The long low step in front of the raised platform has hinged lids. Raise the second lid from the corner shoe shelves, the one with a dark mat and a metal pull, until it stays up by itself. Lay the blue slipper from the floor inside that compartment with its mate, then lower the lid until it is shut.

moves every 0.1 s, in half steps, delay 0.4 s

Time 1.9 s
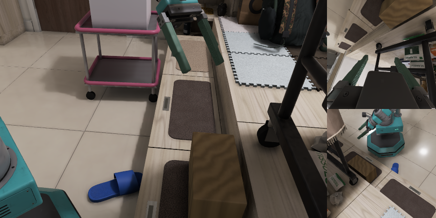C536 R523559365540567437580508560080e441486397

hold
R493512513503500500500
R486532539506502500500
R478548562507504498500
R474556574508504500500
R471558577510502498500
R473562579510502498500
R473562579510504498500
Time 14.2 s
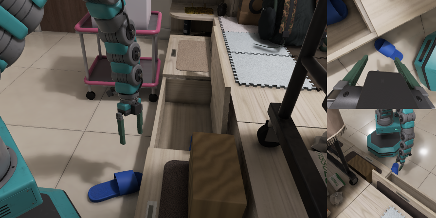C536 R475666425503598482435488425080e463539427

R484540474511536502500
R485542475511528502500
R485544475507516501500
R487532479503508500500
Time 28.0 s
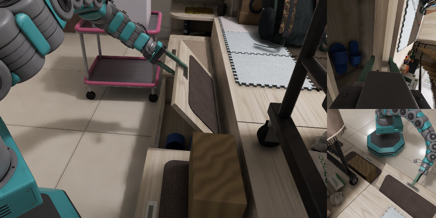C536 R519630488582557493557418495040e440552450

R473568502
R476558502
R476550502
R479540502
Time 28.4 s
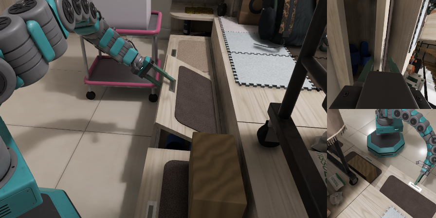C536 R509647488582557493557418496040e437565452

R482538499
R487528499
R492522500
R494520500
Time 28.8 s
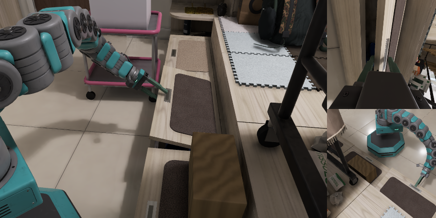C536 R505659489582557493557418495040e436574453

R494520500
hold
R500502500
hold
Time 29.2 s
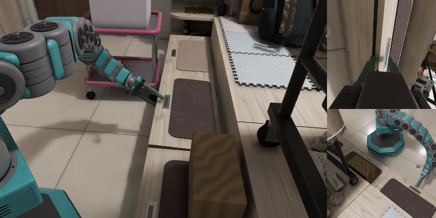C536 R501667489582557493557418495040e436582453

hold
R476490502
R452484504500500500540
R444468505
R443454502
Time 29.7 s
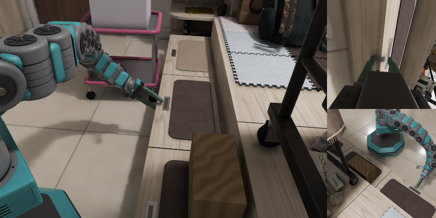C536 R501669489582557493557418495040e436584453

R446440502
R453432503
R461432504
R468446502500502500500
